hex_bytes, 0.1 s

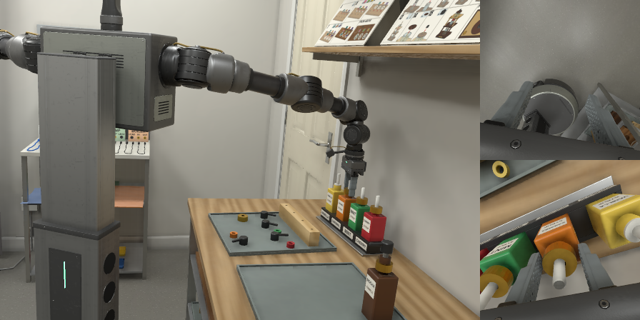R 428 446 1571, 0 100 0, -9 0 100, 46. L -738 364 1881, 0 100 0, 89 0 47, 68. Base. Camera 598, 2 22 97, 100 -7 0

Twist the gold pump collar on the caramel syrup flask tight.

7FB8018018087F66AF88C80080080080080080062E800800800
